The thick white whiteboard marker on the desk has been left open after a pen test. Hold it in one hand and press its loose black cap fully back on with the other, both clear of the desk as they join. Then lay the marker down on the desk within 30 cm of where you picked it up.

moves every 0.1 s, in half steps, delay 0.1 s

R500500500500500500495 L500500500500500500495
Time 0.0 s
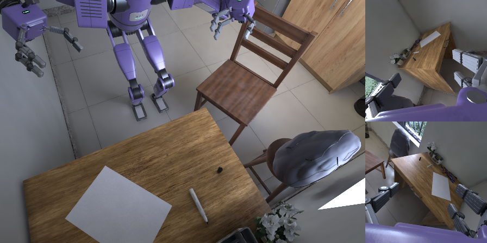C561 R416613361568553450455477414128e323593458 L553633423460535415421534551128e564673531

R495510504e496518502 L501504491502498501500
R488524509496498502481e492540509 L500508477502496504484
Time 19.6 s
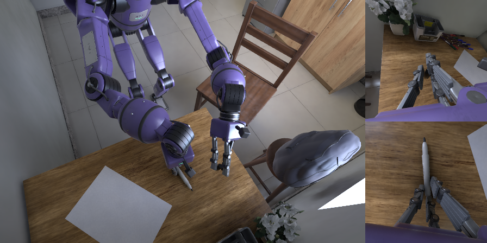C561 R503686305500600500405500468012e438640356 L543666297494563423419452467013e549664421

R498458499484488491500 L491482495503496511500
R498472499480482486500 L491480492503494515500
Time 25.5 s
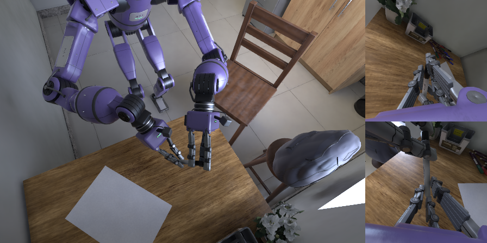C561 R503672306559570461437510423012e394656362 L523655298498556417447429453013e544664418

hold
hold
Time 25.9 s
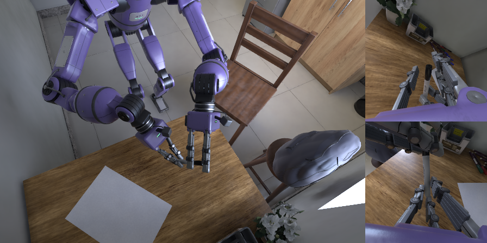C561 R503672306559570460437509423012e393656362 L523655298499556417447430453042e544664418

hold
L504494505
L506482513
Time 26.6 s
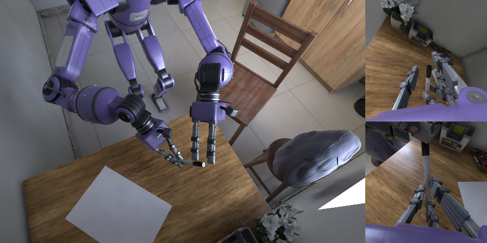C561 R503673306556573462436510424012e394655362 L528648304500556417443432454042e548662420

R498506496518510524500 L539498529503520474500
R498506496520510525500 L540504527503520474500
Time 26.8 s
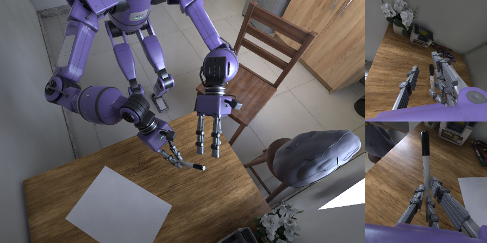C561 R502673305549580466433509426012e398653360 L532647307500557418434438457042e553661422

R497508498520510525500 L535502527501520475500
R495506497520510525500 L531500522501516478500
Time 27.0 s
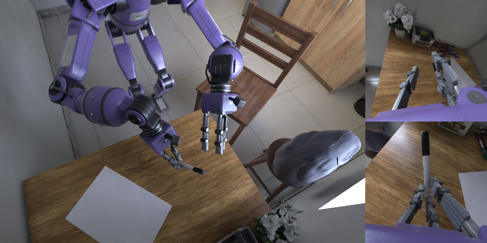C561 R502674305540587471429509430012e404650357 L536647310499558418425445462042e558660426

R497506498523510525500 L522500517502512485500
R495506497522510526500 L515502511502508489500
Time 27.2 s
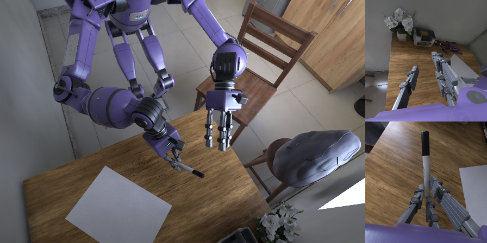C561 R501675305530592477426508433012e410646356 L539647313499558418419451467042e562659429

R497506498520510525500 L510502506501504494500
R497506498520510525500
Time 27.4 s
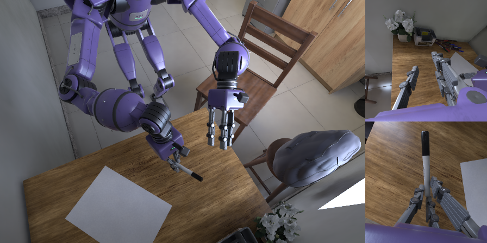C561 R501676304523596482424507436012e417643354 L540647314499558419417454468042e564658430

R495510497520510525500
R495516497518510524500
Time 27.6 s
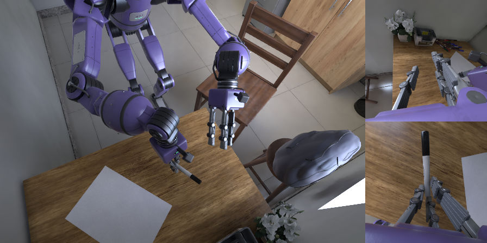C561 R500676304511599492420504440012e424639354 L541647314499558419417455469042e564658431

R498528499513508517500
R500542500507504508500
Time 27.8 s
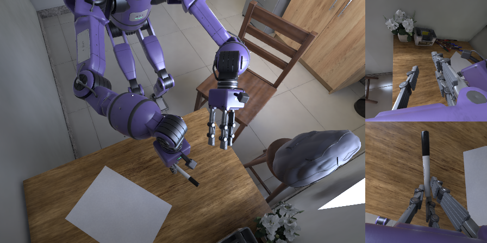C561 R500679304502600499418501443012e431636354 L541647314499558419417455469042e564658431

R498544499
R498532499
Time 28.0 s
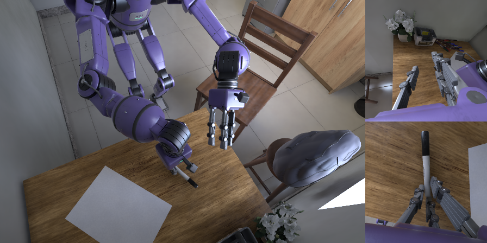C561 R500684304500600500417500444012e434636354 L541647314499558419417455469042e564658431

R500518500
hold
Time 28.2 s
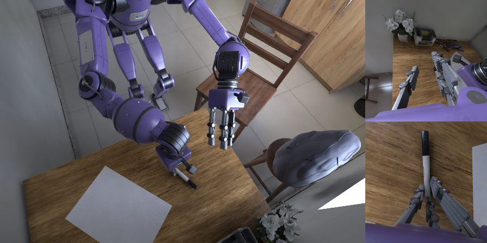C561 R500687304500600500417500444012e434638355 L541647314499558419417455469042e564658431

hold
hold
R500500500500500500530
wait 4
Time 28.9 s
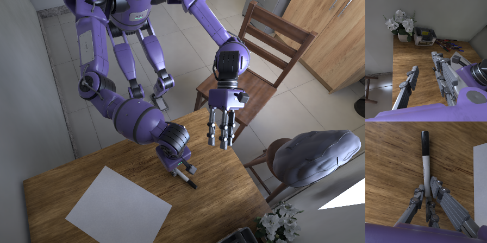C561 R500687304500600500417500444012e434639355 L541647314499558419417455469042e564658431

hold
hold
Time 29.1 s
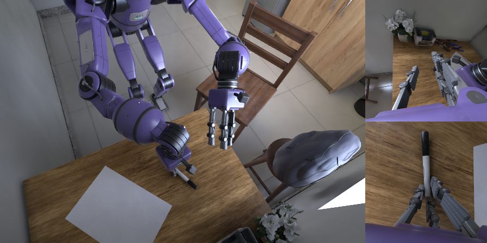C561 R500687304500600500417500444017e434639355 L541647314499558419417455469042e564658431

hold
hold
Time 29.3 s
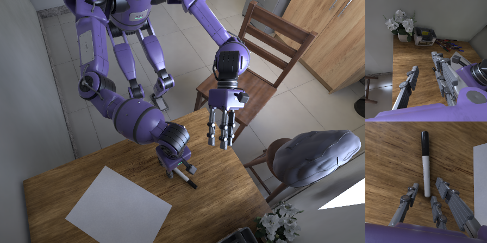C561 R500687304500600500417500444042e434639355 L541647314499558419417455469042e564658431

hold
R500492500
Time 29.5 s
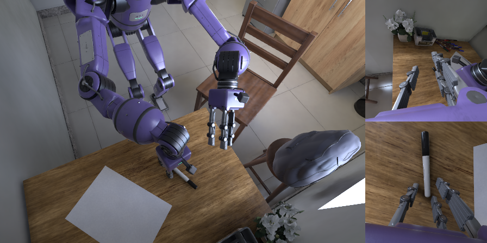C561 R500687304500600500417500444042e434639355 L541647314499558419417455469042e564658431

R500478500
R500460500498500499500
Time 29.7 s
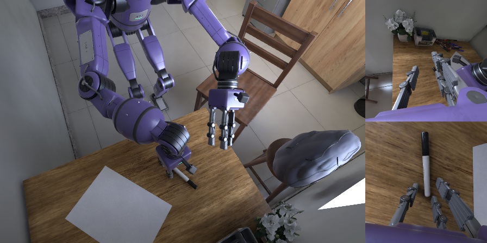C561 R500686304500600500417500444042e434638355 L541647314499558419417455469042e564658431

R500442500493500496500
R501442498486500492500
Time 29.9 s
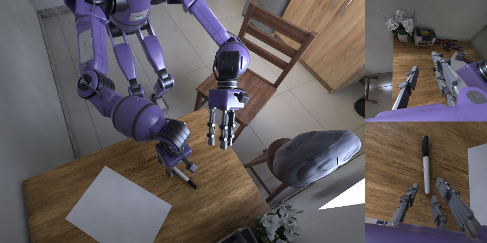C561 R500681304501600499417500444042e434637354 L541647314499558419417455469042e564658431

R502460497477500487500
R502478497475500483500e445524498
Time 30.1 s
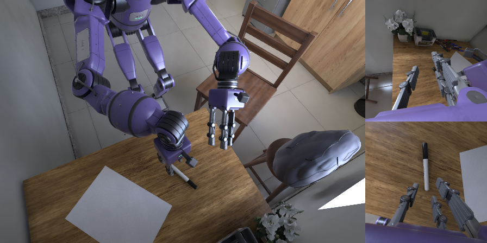C561 R500674304504600492417499444042e431635353 L541647314499558419417455469042e564658431

R501486498473500482500
R504484498473500482500
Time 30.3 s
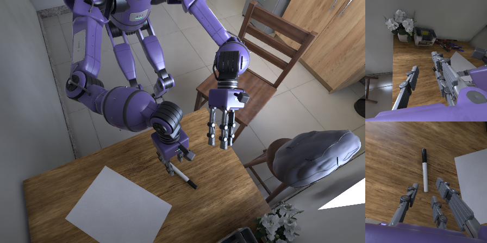C561 R501672303511598482417499444042e425637353 L541647314499558419417455469042e564658431

R504482498473500482500
R501482498473500482500
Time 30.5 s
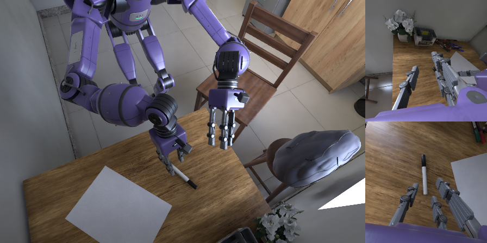C561 R501671303517594471417498444042e419640353 L541647314499558419417455469042e564658431

R501486498473500482500
R504486498475500483500
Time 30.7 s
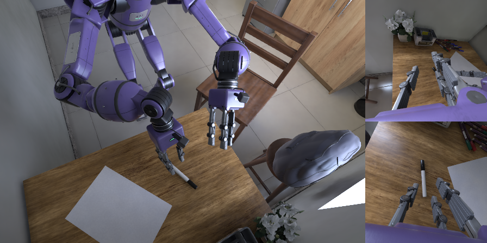C561 R501669303523589461417498445042e413642354 L541647314499558419417455469042e564658431

R504486498477500487500
R503490499483500490500
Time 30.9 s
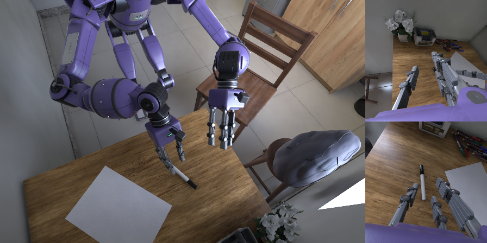C561 R501667303528584453417497445042e409644355 L541647314499558419417455469042e564658431

R500494500490500494500
R500496500495500497500
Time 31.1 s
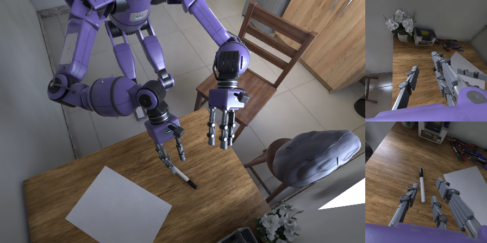C561 R502666303530581449416497445042e406645355 L541647314499558419417455469042e564658431

hold
hold
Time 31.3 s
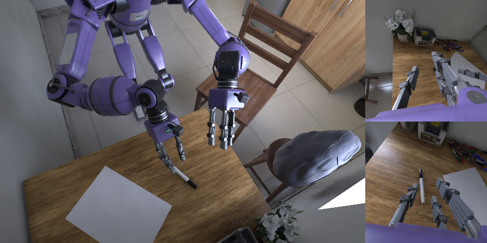C561 R501666303531579447416496445042e405645356 L541647314499558419417455469042e564658431

hold
hold
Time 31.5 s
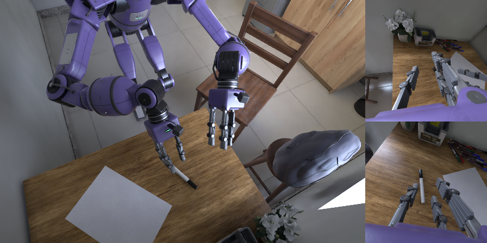C561 R501666303531579447416496445042e405645356 L541647314499558419417455469042e564658431

hold
hold
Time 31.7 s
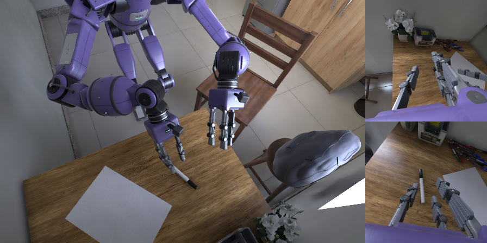C561 R501666303531579447416496445042e405645356 L541647314499558419417455469042e564658431

hold
hold
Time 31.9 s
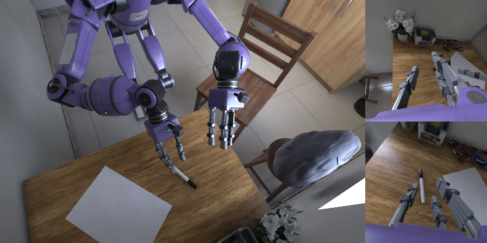C561 R501666303531579447416496445042e405645356 L541647314499558419417455469042e564658431

hold
hold
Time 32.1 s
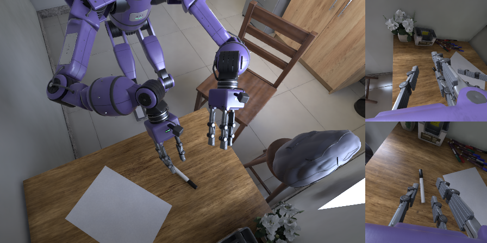C561 R501666303531579447416496445042e405645356 L541647314499558419417455469042e564658431

done
